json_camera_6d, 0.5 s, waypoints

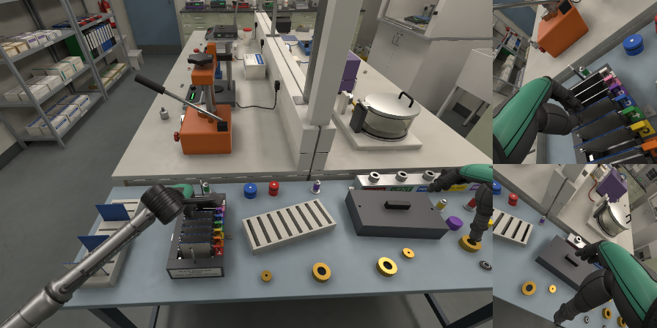R 411 89 464, -1 75 66, -4 -66 75, 96, tips 15 -12 123, 21 106 124, 4 106 125, -13 107 122, -28 104 102. L -159 138 661, -1 70 71, 11 71 -70, 0, tips 15 -42 124, 24 -53 125, 7 -54 125, -10 -43 56, -22 -42 51. Base. Head -2 41. Camera 649, 0 -75 -66
{"right": {"position": [0.411, 0.089, 0.464], "rotation": [-0.999, 0.020, -0.033, -0.038, -0.656, 0.753], "gripper": 0.096, "thumb": [0.015, -0.012, 0.123], "index": [0.021, 0.106, 0.124], "middle": [0.004, 0.106, 0.125], "ring": [-0.013, 0.107, 0.122], "little": [-0.028, 0.104, 0.102]}, "left": {"position": [-0.159, 0.138, 0.661], "rotation": [0.994, -0.072, 0.085, 0.111, 0.708, -0.698], "gripper": 0.000, "thumb": [0.015, -0.042, 0.124], "index": [0.024, -0.053, 0.125], "middle": [0.007, -0.054, 0.125], "ring": [-0.010, -0.043, 0.056], "little": [-0.022, -0.042, 0.051]}, "base": [0.000, 0.000, 0.000], "head": [-0.037, 0.716]}

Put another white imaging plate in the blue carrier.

{"right": {"position": [0.411, 0.089, 0.464], "rotation": [-0.999, 0.020, -0.033, -0.038, -0.656, 0.754], "gripper": 0.096, "thumb": [0.015, -0.012, 0.123], "index": [0.021, 0.106, 0.124], "middle": [0.004, 0.106, 0.125], "ring": [-0.013, 0.107, 0.122], "little": [-0.028, 0.104, 0.102]}, "left": {"position": [-0.159, 0.139, 0.663], "rotation": [0.994, -0.073, 0.085, 0.112, 0.709, -0.696], "gripper": 0.000, "thumb": [0.015, -0.041, 0.124], "index": [0.024, -0.054, 0.126], "middle": [0.007, -0.055, 0.125], "ring": [-0.011, -0.042, 0.056], "little": [-0.021, -0.041, 0.051]}, "base": [0.000, 0.000, 0.000], "head": [-0.037, 0.716]}
